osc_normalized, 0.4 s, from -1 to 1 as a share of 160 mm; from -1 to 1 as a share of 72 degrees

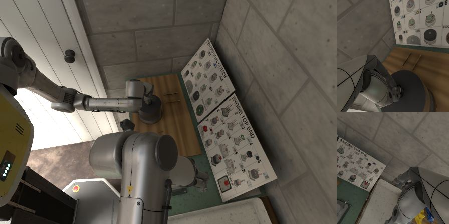R 554 -97 501, 0 0 -100, 100 0 0, 104, tips 9 -10 133, 25 112 135, 7 113 135, -11 113 131. L 477 447 142, 0 0 -100, -35 -94 0, 4, tips 16 -36 134, 17 -64 136, 7 -47 79, -11 -44 70. Base. Camera 511 -262 1041, 6 57 -82, 100 -7 2

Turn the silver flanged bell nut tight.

[0.000, 0.000, 0.000, 0.000, 0.000, 0.000, -1.00, 0.000, 0.000, 0.000, 0.000, 0.000, 0.000, 0.000, 0.000, 0.000, 0.000, 0.000, 0.000, 0.001, 0.003, 0.003, 0.001, 0.001, -0.590, 0.99, 0.008, -0.045, -0.016, 0.011, 0.032, -0.016, 0.000, -0.001, -0.020, 0.000, -0.002, -0.015, 0.000, 0.000, 0.000]
